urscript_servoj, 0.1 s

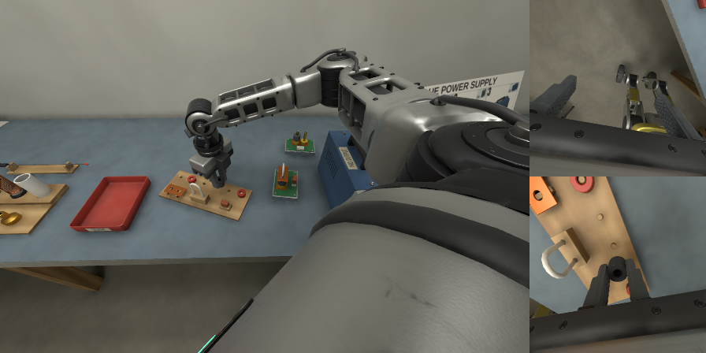R joints 82 45 -98 100 -98 77 38, 446 -199 56, 0 0 -100, 30 -95 0, 24. L joints -9 123 28 121 126 -86 41, 324 291 314, 0 0 -100, 0 -100 0, 110. Torso joints 470. Base. Head -43 49. Camera 97 -53 480, 48 -45 -75, -69 -73 0
servoj([1.4353, 0.7912, -1.7156, 1.7406, -1.7092, 1.3471, 0.6639]) # right
rq_move(200) # right
servoj([-0.1546, 2.1543, 0.4823, 2.1086, 2.2077, -1.5024, 0.7072]) # left
rq_move(0) # left
set_torso([0.470])
set_base([0.000, 0.000, 0.0000])
set_head([-0.7569, 0.8539])

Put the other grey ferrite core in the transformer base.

servoj([1.4967, 0.9081, -1.7357, 1.7823, -1.6646, 1.3596, 0.5713]) # right
rq_move(213) # right
servoj([-0.1542, 2.1549, 0.4829, 2.1083, 2.2085, -1.5029, 0.7073]) # left
set_base([0.000, 0.000, 0.0002])
